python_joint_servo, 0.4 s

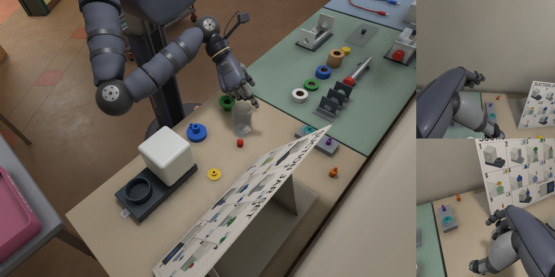R joints 47 38 -68 127 10 -101 130, 510 -122 131, 43 36 -83, 64 -77 0, 51, tips 15 1 124, 16 92 125, 6 43 74, -10 40 67, -21 39 60. L joints 54 22 -15 103 57 -86 63, 606 97 376, 4 -81 -59, -100 -8 4, 96, tips 15 12 123, 21 -106 124, 4 -106 125, -13 -107 122, -28 -104 102. Torso joints 720. Camera 809 -628 683, -44 43 -79, 77 63 -9
right.servo_j([0.825, 0.669, -1.185, 2.223, 0.173, -1.755, 2.261])
right.gripper.move(0.051)
right.move_thumb(0.015, 0.001, 0.124)
right.move_index(0.016, 0.092, 0.125)
right.move_middle(0.006, 0.043, 0.074)
right.move_ring(-0.010, 0.040, 0.067)
right.move_little(-0.021, 0.039, 0.060)
left.servo_j([0.940, 0.386, -0.255, 1.791, 0.990, -1.500, 1.093])
left.gripper.move(0.096)
left.move_thumb(0.015, 0.012, 0.123)
left.move_index(0.021, -0.106, 0.124)
left.move_middle(0.004, -0.106, 0.125)
left.move_ring(-0.013, -0.107, 0.122)
left.move_little(-0.028, -0.104, 0.102)
torso.move(0.720)

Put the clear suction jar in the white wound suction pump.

right.servo_j([0.815, 0.707, -1.171, 2.251, 0.183, -1.743, 2.257])
right.gripper.move(0.052)
right.move_ring(-0.010, 0.040, 0.066)
left.servo_j([0.941, 0.385, -0.255, 1.792, 0.989, -1.500, 1.094])
